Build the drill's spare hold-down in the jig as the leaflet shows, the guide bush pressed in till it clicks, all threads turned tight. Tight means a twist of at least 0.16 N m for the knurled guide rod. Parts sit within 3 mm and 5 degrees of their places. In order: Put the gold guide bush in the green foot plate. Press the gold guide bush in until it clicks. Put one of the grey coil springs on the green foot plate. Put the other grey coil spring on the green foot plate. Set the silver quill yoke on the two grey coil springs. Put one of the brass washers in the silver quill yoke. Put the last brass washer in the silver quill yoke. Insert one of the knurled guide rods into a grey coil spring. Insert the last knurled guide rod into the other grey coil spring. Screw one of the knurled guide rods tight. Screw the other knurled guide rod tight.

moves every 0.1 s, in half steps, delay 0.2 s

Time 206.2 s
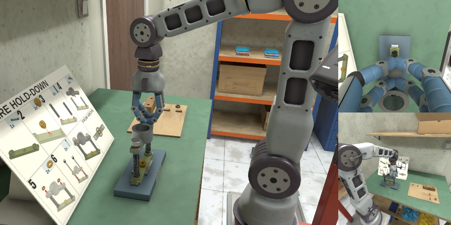C525 R489594443500600500599500485000t519496644i518505645m482505645r482496646e574505411

Rt499524484i500462472m500464473
Rt500517489i500472481m500473482r500529479
Rt500501498i500492495m500493495r500507494
Rt500490502i500509501m500508501r500490500
Rt499489503i500511502m500510502r500489501
Rt499491502i500511502r500489501
Ri500508501m500507502r500492501
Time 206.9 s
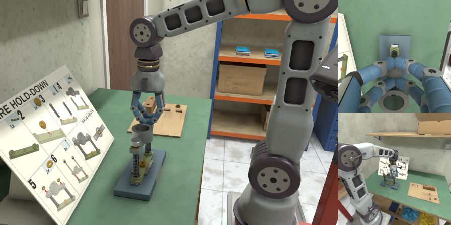C525 R489594443500600500599500485000t519493644i518506645m482507644r482494645e574505411

Ri500503500m500503500r500497500
R500498500m500501500
R500488500i500499500r500501500
R500480500500492500500
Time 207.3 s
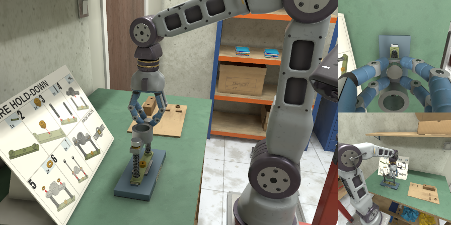C525 R489594443500600500599500485017t518484646i518517647m482516647r482483646e574505411

R500484500500454500500
R499494502500412500500
R500500500500386500500
R500500500500380500500
